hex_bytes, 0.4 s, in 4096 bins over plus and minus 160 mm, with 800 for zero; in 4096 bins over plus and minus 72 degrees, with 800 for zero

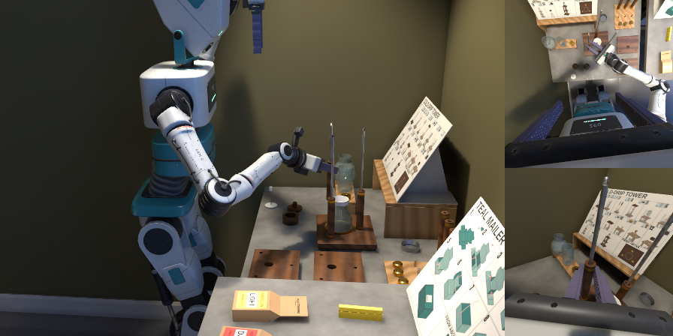R 250 615 1661, 70 43 57, 63 0 -77, 23. L 13 205 1706, 0 100 0, -5 0 -100, 128. Base. Camera 1555, -1 34 94, 100 3 0

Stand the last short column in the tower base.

53980594E800800800E67800800800800800800000800800800
